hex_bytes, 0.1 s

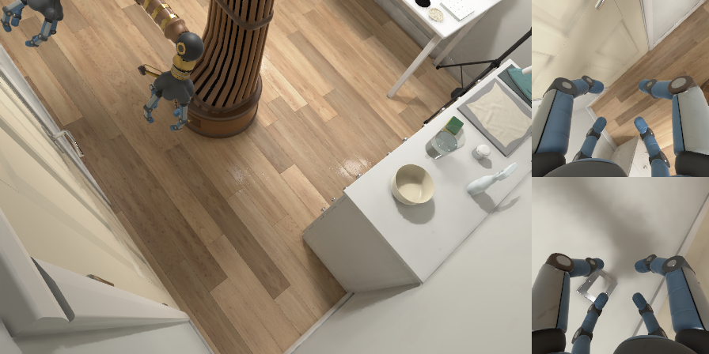R -683 1078 928, -63 59 -51, 63 0 -78, 82, tips 0 -53 178, 48 0 177, 0 48 177, -48 0 177. L -180 1109 661, -32 89 -33, -66 5 75, 91, tips 0 57 179, 53 0 179, 0 -54 179, -53 0 179. Camera 2245, 15 92 37, 99 -16 0

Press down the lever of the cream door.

8007FF8008008008008A98008008008008008008008008008008008008A588C8D28078517FF8A7800800800800800800800800800800800800
